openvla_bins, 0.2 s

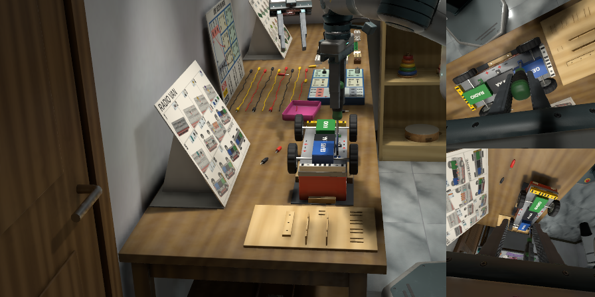R 213 -310 2002, 4 94 -34, 100 -5 -3, 52. L 293 -121 1697, 6 93 35, -45 34 -82, 29. Base. Camera 760, -6 -93 -36

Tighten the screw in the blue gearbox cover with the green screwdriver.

128 128 128 128 128 128 103 128 128 128 133 204 159 37 128 128 128
